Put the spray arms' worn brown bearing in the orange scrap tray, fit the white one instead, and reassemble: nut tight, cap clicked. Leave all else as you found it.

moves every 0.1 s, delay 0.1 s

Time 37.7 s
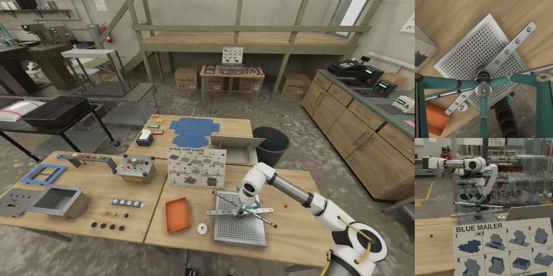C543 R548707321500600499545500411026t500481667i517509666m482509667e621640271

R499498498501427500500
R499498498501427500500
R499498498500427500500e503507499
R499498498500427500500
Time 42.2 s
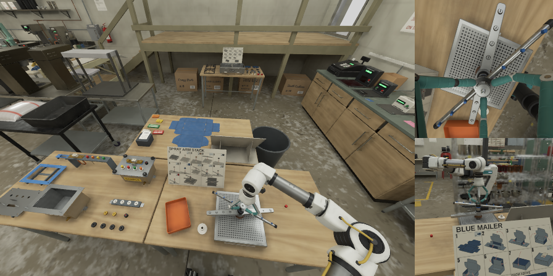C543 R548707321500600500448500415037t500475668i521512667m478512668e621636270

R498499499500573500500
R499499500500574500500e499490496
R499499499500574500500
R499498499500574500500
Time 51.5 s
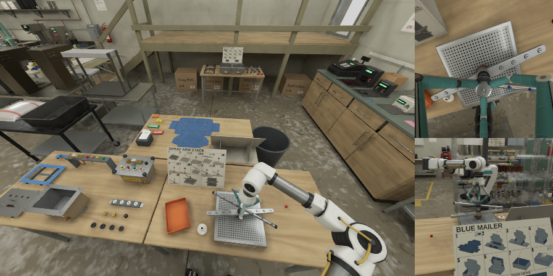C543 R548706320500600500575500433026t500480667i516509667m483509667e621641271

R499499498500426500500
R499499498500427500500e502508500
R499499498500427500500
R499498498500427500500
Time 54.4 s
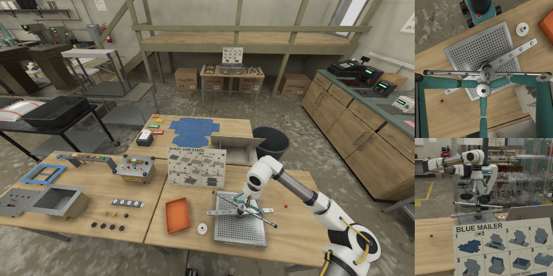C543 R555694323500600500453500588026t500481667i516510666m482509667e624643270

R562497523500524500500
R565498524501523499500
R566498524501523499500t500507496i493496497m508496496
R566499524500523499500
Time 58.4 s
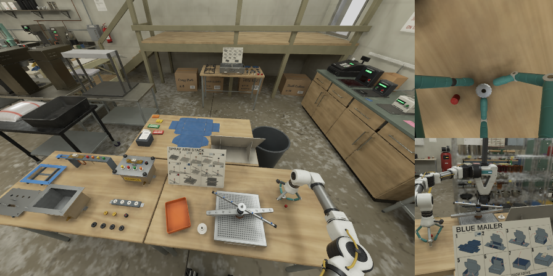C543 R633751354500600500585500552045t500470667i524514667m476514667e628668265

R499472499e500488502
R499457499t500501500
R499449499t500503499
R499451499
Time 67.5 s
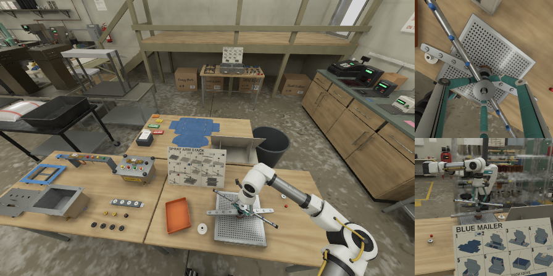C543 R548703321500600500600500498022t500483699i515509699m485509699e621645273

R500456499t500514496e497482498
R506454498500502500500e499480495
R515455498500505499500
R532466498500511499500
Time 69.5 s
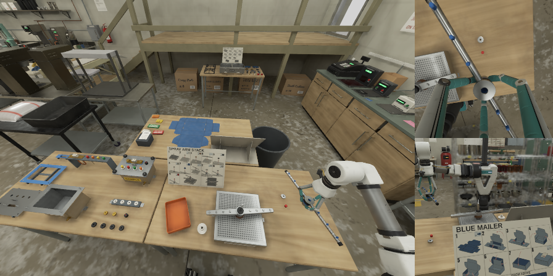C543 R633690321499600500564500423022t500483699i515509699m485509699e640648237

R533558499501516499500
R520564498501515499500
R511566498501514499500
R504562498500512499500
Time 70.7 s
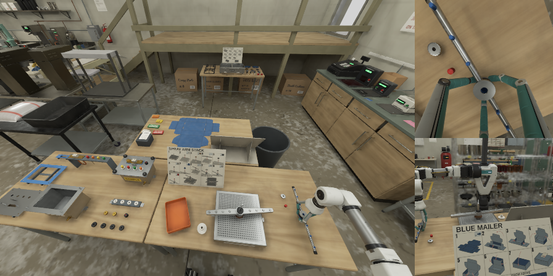C543 R645741321500600500540500408022t500483699i515509699m485509699e642661232

R499504499
hold
hold
R498500499t500510497i487491495m513493496
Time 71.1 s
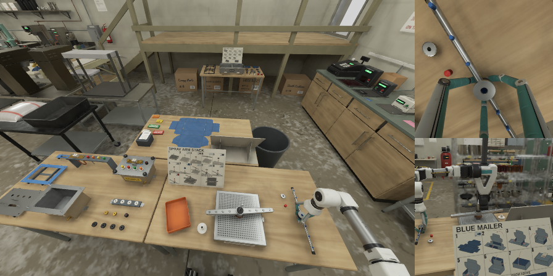C543 R645743321500600500540500408023t500483699i516509700m485509699e642661232

Rt500503499i495497499m504497499
Rt500499500i501500500m499500500
Rt500499500i501500500m499501500
R499499499t500498500i501501500m498501500
Rt500498500i501501500m498501500
Rt500494500i504503500m495502500
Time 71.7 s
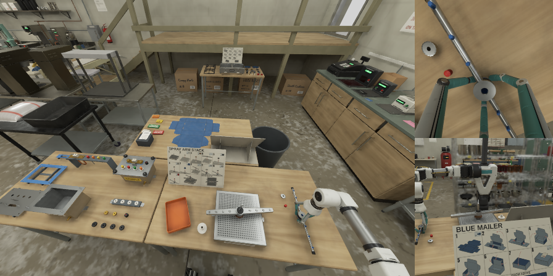C543 R645744321500600500540500408028t500480699i518511700m482511699e642662232

Rt500489500i509505499m491505500
Rt500485500i512507499m487507500
Ri509505500m491505500
Rm495503500
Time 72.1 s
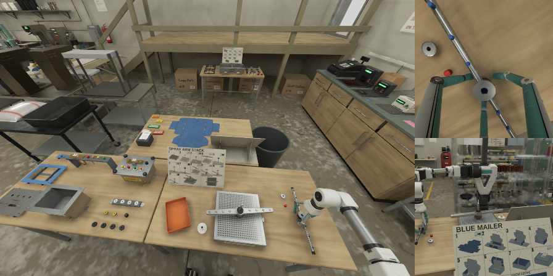C543 R645744321500600500540500408057t500465699i530517699m470517700e642662232

hold
R499496499
R499485499
R498471499
R498459499
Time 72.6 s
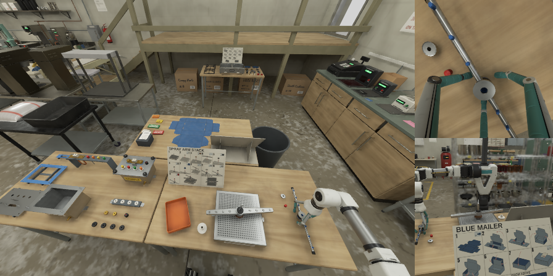C543 R645740321500600500540500408059t500464699i531518700m469518700e642661231

R498451499500499500500
R499443499500497500500
R498436500500494500500
R495430499499492500500
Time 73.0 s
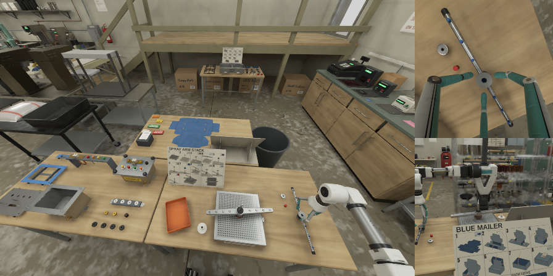C543 R645726321500600501541501409059t500464699i531518700m469518700e642658231

R490426500499492500500e497481512
R480427500499491500500e496479513
R468432500500491500500
R454442500500489499500
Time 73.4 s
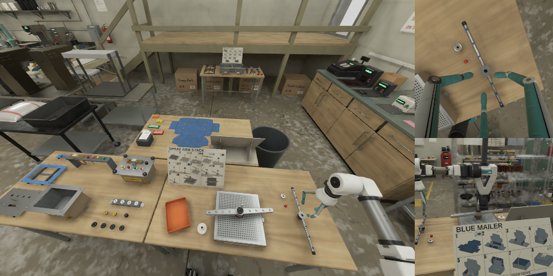C543 R641703321499600500550501413059t500464699i531518700m469518700e640651234

R442454500500487499500
R433469501499485500500
R427480502499484500500
R424490501499485500500
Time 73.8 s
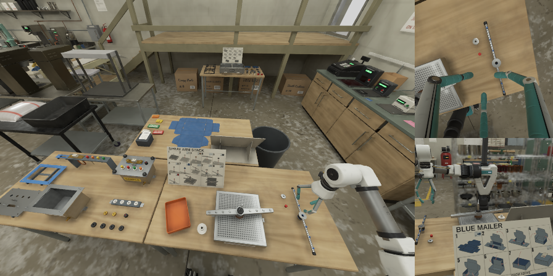C543 R623689321500600500562500421059t500464699i531518700m469518700e639647240

R423495501500487500500e491493522
R423497501500488501500e490492524
R423498501500489501500e488491527
R423499501500489501500e485492531
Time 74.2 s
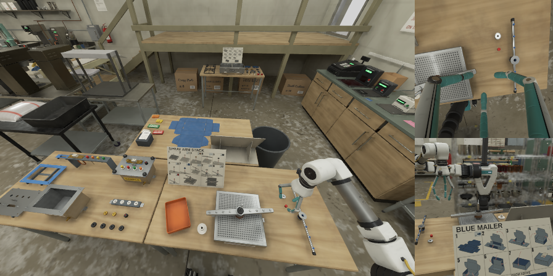C543 R599687322501600500573500431059t500464699i531518700m469518700e635644248

R422499501500490501500e483493534
R422499501500490501500e478492537
R423499501500490501500e476491538
R423499501500490501500e474491540
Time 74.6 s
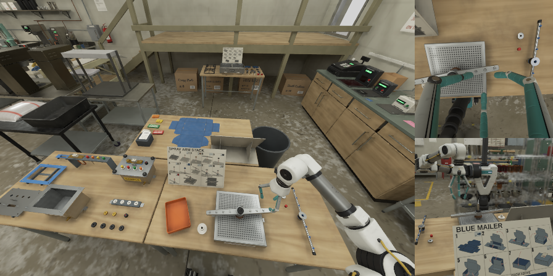C543 R575687323501600500580500440059t500464699i531518700m469518700e629640260

R426500501500490501500e472491539
R437504500500491500500e474494533
R452508500500492500500
R471507499
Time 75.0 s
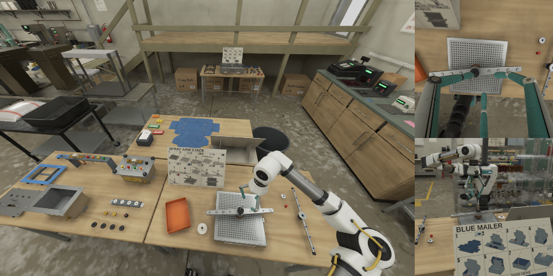C543 R553688323501600500586500449059t500464699i531518700m469518700e620637272

R486504499
R495501499500499501500
hold
hold
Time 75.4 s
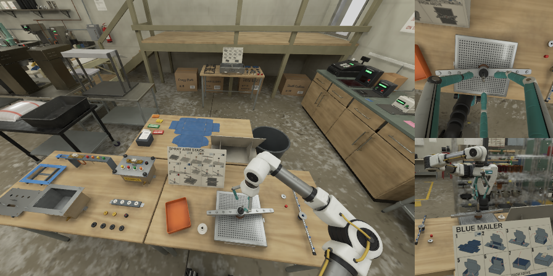C543 R548690323500600500588500452059t500464699i531518700m469518700e619638274

hold
R499509499t500494500i505503500m495503500
R499520499t500492500i508504500m493504500
R499530499
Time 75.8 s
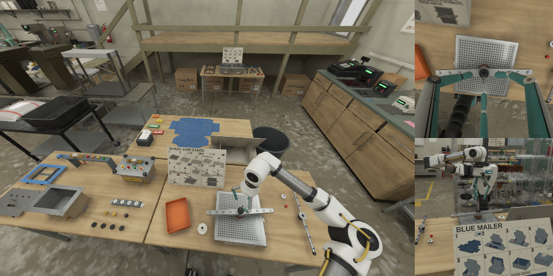C543 R548694323500600500588500452072t500457699i537521700m463521700e619639274

R499535499500499500500
R498536499
R499537499
R498536499
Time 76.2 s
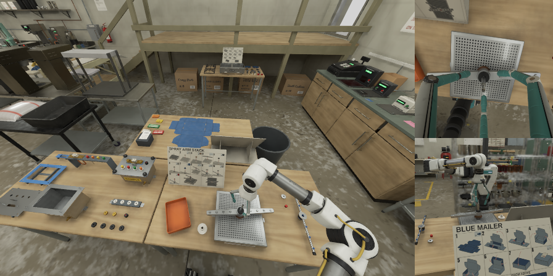C543 R548704323500600500588500453075t500456699i538522700m462522700e620645274

R499536499e504513498
R499533499e504513498
R499530499
R499525499
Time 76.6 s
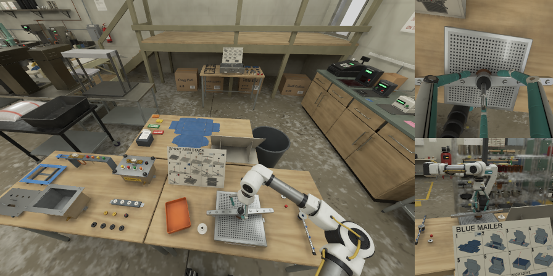C543 R548715323500600500588500453075t500456699i538522700m462522700e621649274

R499520499
hold
R498505499
hold
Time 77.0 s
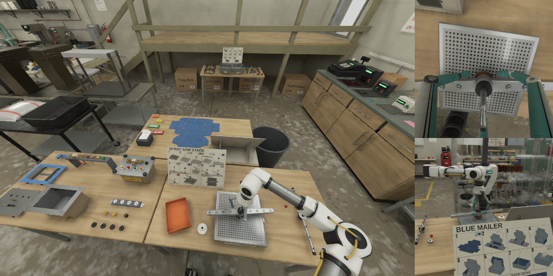C543 R548721323500600500588500453075t500456699i538522700m462522700e622651274

hold
R499499499
hold
Rt500503500i497499500m502499500
Rt500505500i495498500m504497500
hold
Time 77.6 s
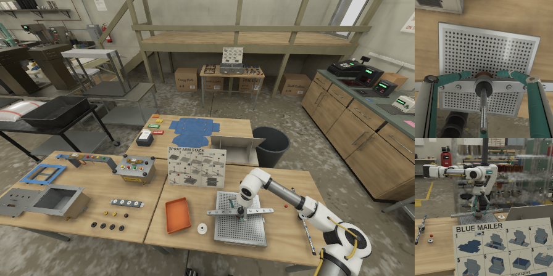C543 R548721323500600500588500453070t500459699i536521700m464521700e622651274

Rt500505500i496497500m504497500
Rt500505500i496497500m505498500
Rt500505500i496497500m505498500
Rt500505500i495497500m501500500
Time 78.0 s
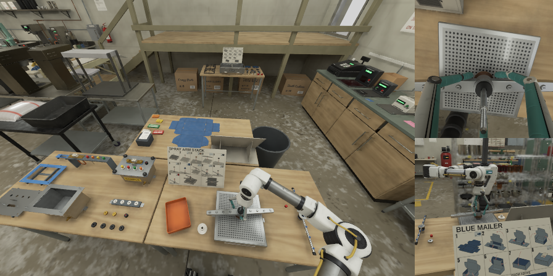C543 R548721323500600500588500453059t500465699i531518700m468518700e622651274

Rt500505500i495497500
Rt500505500i495497500
Rt500505500i495497500
Rt500505500i495497500
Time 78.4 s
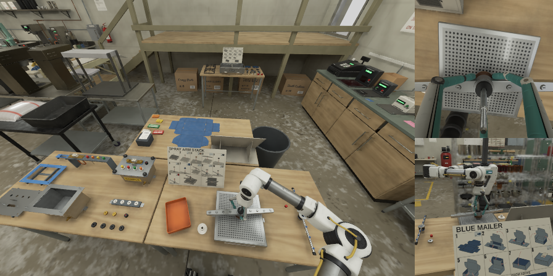C543 R548721323500600500588500453050t500472699i524514700m467519700e622651274

Rt500499500i495497500
Rt500502499i496499499m504498499
Rt500508498i491496497m512493498
Rt500513497i484492495m518490496
Rt500513497i483492494m519489495
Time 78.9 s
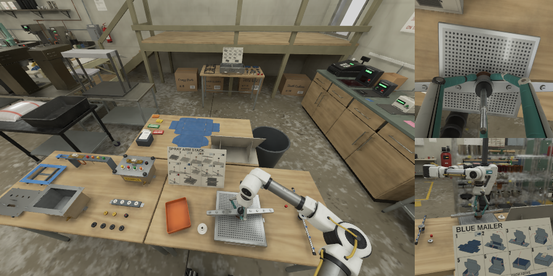C543 R548721323500600500588500453044t500475699i521510699m468518700e622651274

Ri485495496m520488495
Rt500509498i486498496
Rm519488495
Ri485499496m518488495
hold
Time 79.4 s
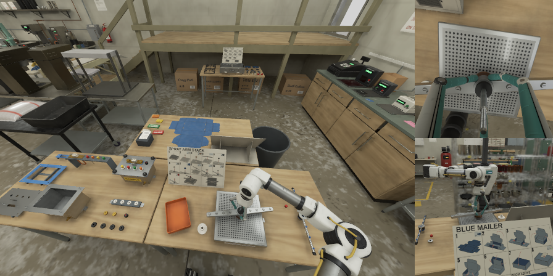C543 R548721323500600500588500453040t500478698i519508698m468519699e622651274

Ri485500496
hold
hold
R499486499t500508498i485500496
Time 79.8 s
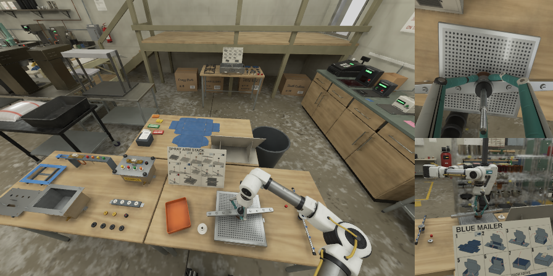C543 R548721323500600500588500453040t500478698i519508698m468518699e622651274

R499473499
R499461499i484501496
R498456498
R498453499
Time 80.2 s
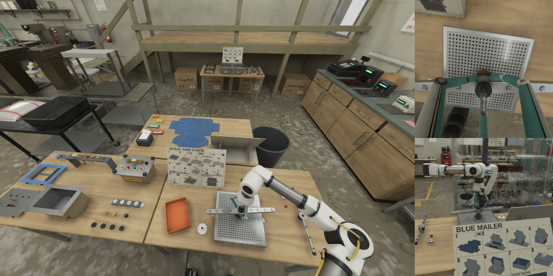C543 R548712323500600500588500453040t500478698i518510698m467518699e621648273

R498452498t500507498i485501496m521490495e497479498
R498452498
R499453498
R501452499500498500500
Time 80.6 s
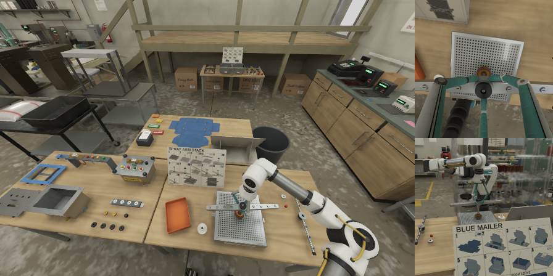C543 R548698323500600500588500453040t500479698i517511698m467519700e620641274

R507453500500494500500
R524462499500485500500
R542473499500477499500e518499477
R559485499500472499500e526499464
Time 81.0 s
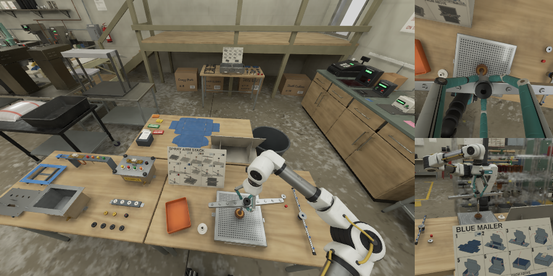C543 R557685323500600500595500469040t500479698i517511698m466519700e622638270

R568492500500470500500t499505499i487500497e528502460
R572496499500470500500e527507460
R573498499500469500500e525513463
R573502499500465499500e522514465
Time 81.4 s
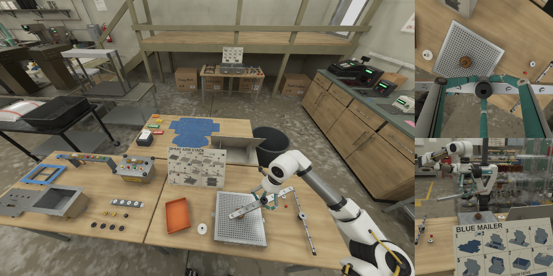C543 R577684324499600500600501498041t500479698i517511699m467519700e630639258

R572508500500461499500t499505498m522490494
R568519499500459499500
R562530499500460499500
R551544499500463499500t499505499
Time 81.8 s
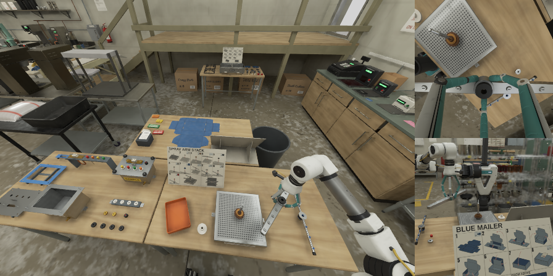C543 R601691324499600500590501544041t500479698i517511699m467520700e636645248

R540555499500466499500t499504499i487499496
R525563499500469499500t499504499
R514567499500472499500t499504499e507520485
R506565498500477499500t499504499
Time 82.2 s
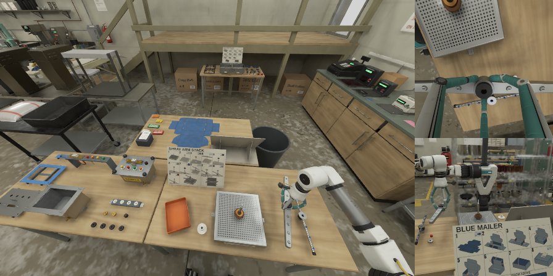C543 R610713324500600499569501572041t500479698i518510699m467520699e638653242

R502560498501482499500t499505499
R499554498501489500500t499505499
R498549499t499505499
R499544499t499505498i487500496m522489494
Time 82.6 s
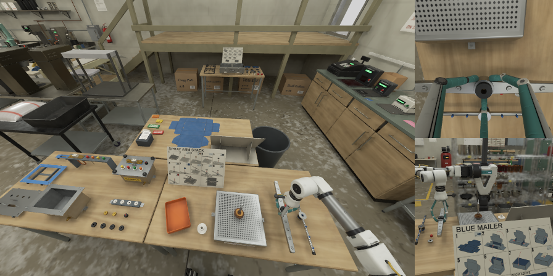C543 R610729324500600500560500580040t500479698i518510699m467520699e639658240

R499538499t499505498
R499529498t499505499
R499520499t499504499
R499510499t499504499
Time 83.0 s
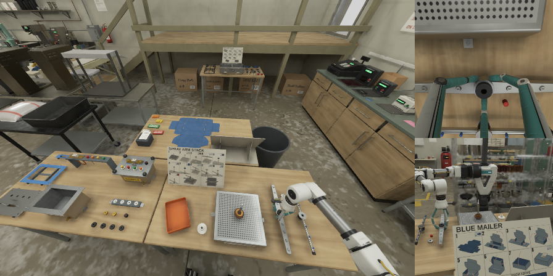C543 R610741324500600500560500580041t500479698i518510698m467520699e640661240

Rt499505499
Rt499505499i487500497
Rt499505499
Rt499505499
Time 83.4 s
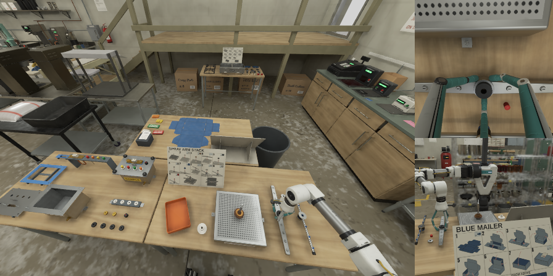C543 R611742324500600500560500580041t500479698i518510699m468520699e640661240

Rt499504498
R498499499t499503499i490500497m516492496
Rt500501500i497500499m506497499
Rt500500501i501500500m499500500
Rt500499500i501501500m499500500
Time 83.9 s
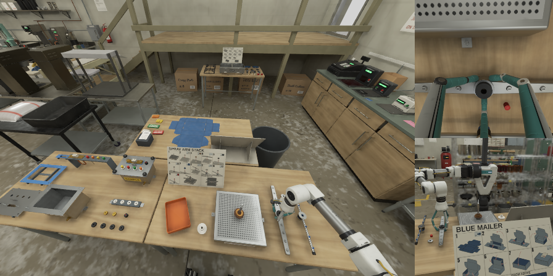C543 R610742325500600500560500580042t500478698i519510699m466521699e640661240

Rt500498500i502501500m499501500
Rt500497500i502502500m499501500
Rt500492500i506504500m496502500
Rt500488501i511507501m494503500
Rt500490501i510506501m496502500
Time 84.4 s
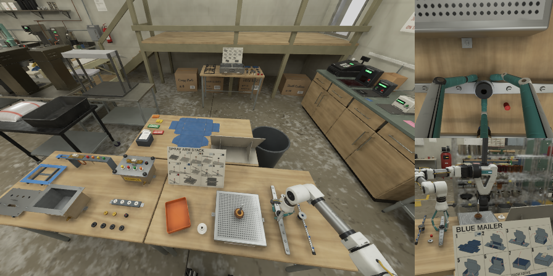C543 R610743325500600500560500580058t500469699i526515699m461523699e640661240

Rt500494501m499500500
R499496499m502498500
R499487499m503498500
R499475499m504498500
